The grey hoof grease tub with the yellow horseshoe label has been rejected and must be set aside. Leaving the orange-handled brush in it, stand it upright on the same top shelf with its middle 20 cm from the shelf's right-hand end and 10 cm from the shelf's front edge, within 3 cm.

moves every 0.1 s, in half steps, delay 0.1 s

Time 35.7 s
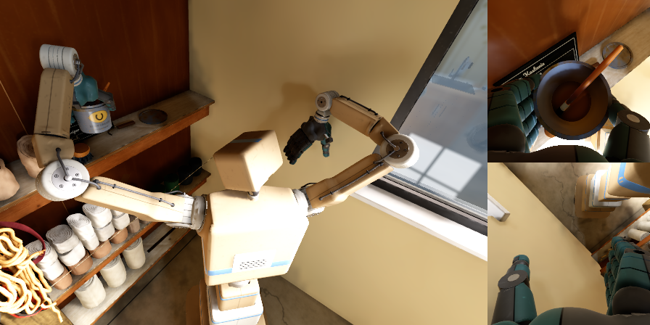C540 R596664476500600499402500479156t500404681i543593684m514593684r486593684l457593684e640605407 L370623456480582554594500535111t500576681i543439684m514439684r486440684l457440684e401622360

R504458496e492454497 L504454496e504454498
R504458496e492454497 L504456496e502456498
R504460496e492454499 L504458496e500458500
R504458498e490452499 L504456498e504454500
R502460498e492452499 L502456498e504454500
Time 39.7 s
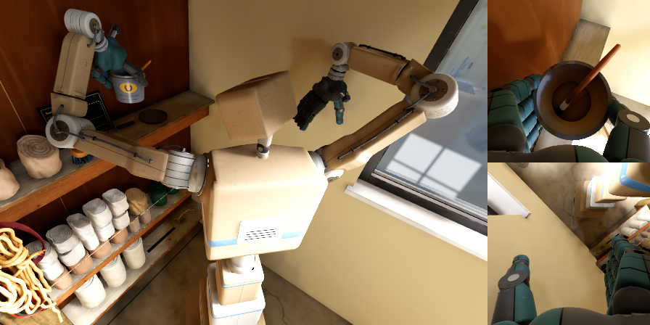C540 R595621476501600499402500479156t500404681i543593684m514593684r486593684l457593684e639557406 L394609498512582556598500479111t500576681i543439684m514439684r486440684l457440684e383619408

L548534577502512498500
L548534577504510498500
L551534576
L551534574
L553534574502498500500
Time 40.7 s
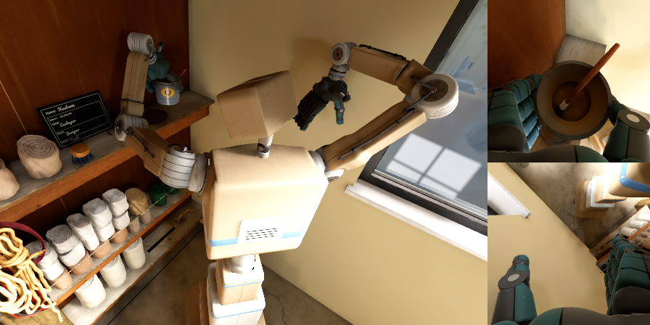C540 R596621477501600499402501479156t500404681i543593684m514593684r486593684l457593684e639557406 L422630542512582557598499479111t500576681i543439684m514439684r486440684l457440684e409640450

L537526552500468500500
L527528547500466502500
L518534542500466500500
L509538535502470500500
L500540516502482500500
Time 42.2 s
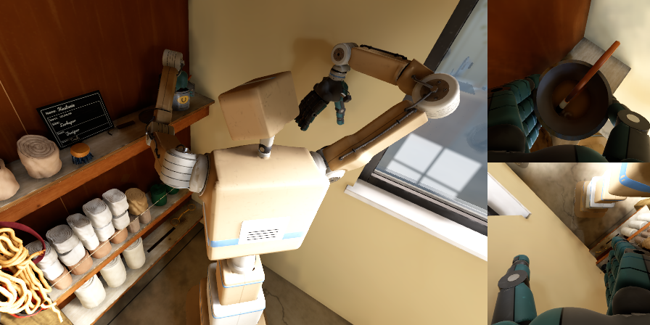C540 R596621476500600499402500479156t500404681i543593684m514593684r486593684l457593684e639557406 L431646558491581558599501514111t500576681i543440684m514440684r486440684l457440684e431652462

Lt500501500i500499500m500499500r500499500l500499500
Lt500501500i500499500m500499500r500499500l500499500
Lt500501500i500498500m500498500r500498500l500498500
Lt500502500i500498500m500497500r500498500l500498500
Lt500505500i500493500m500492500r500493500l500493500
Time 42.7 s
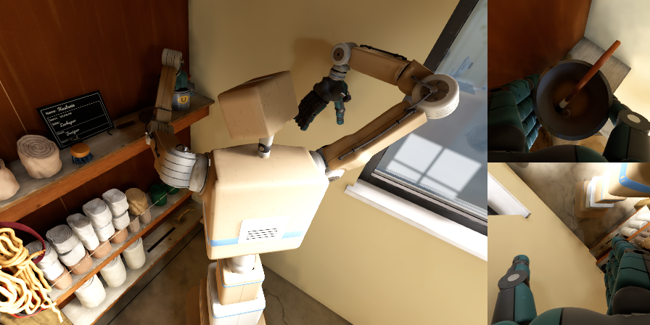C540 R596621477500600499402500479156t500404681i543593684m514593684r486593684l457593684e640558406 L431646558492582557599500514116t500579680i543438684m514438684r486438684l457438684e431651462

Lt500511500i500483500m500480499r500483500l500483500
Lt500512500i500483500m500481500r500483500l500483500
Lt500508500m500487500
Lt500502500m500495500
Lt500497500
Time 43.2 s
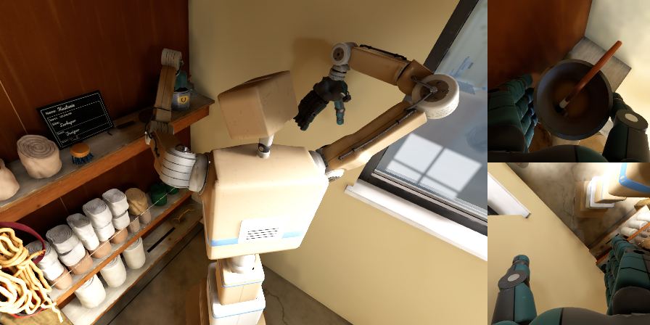C540 R596621477500600499402500479156t500404681i543593684m514593684r486593684l457593684e640558406 L431646558492582557599500514145t500590680i543419684m514419684r486419684l457419684e431651462

Lt500495500
Lt500495500
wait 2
L500494496t500503500i500496500m500496500r500496500l500496500
L505482488506500503500t500508500i500490500m500490500r500490500l500490500
L510468481510500505500t500510501i500489500m500493501r500489500l500489500
L509450473512500503500i500492500m500495501r500492500l500492500
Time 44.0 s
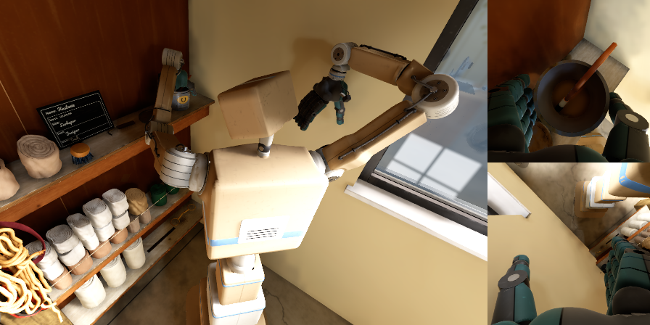C540 R596621477500600499402500479156t500404681i543593684m514593684r486593684l457593684e640558406 L431644557491580559599501514151t500589681i543412684m514412684r486412684l457412684e431651462

L505434470512500501500t500505500m500496500
L503420466514500501500
L504414464514502501500
L503418466514502501500
L501428470512500501500
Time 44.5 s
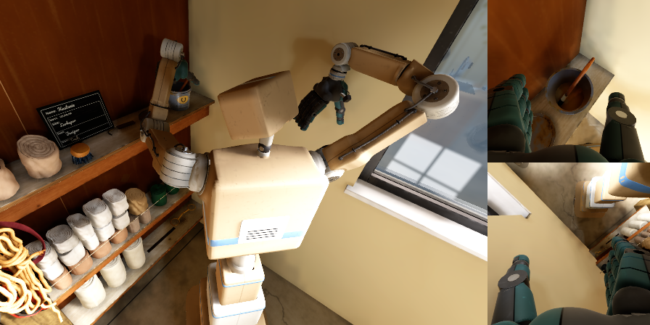C540 R596621476500600499402500479156t500404681i543593684m514593684r486593684l457593684e640558406 L433624549490572569599501514156t500597681i543407684m514407684r486407684l457407684e427648461

L502444476510500499500
L502460482508500499500
L499480490
L499492494
hold
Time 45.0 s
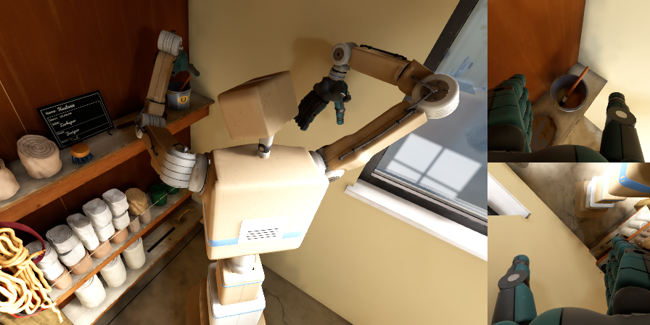C540 R596621477500600499402500479156t500404681i543593684m514593684r486593684l457593684e640557406 L434614545490567574599500514156t500597681i543407684m514407684r486407684l457407684e423642461

hold
hold
hold
L494496495
hold
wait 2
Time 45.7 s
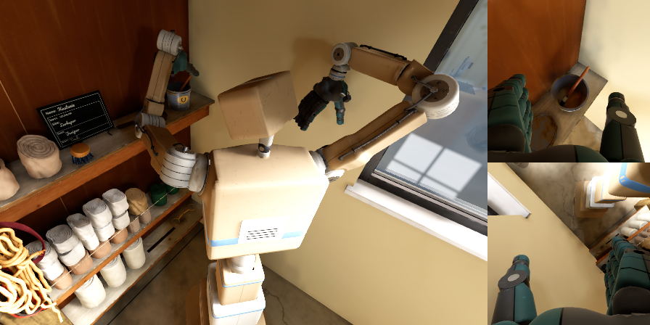C540 R596621476500600499402500479156t500404681i543593684m514593684r486593684l457593684e640558406 L433614545490567574599500514156t500596681i543407684m514407684r486407684l457407684e423642460

hold
hold
hold
hold
hold
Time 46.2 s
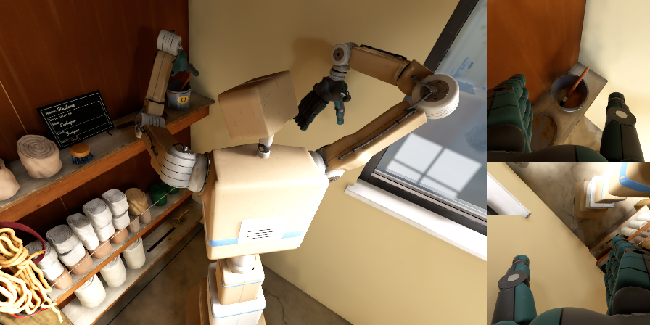C540 R596621477500600499402500479156t500404681i543593684m514593684r486593684l457593684e640558406 L433614545490567574599500514156t500596681i543407684m514407684r486407684l457407684e423642460

hold
hold
hold
hold
hold
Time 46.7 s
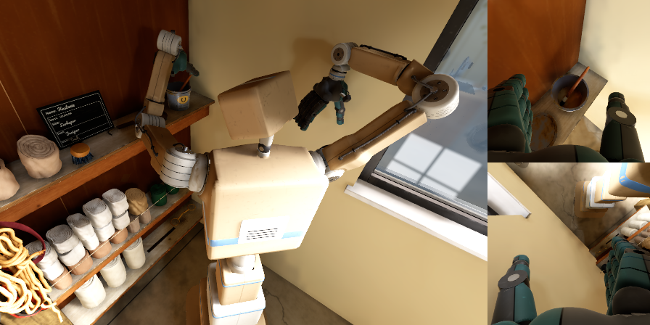C540 R596621477500600499402500479156t500404681i543593684m514593684r486593684l457593684e640558406 L433614545490567574599500514156t500596681i543407684m514407684r486407684l457407684e423642460

done
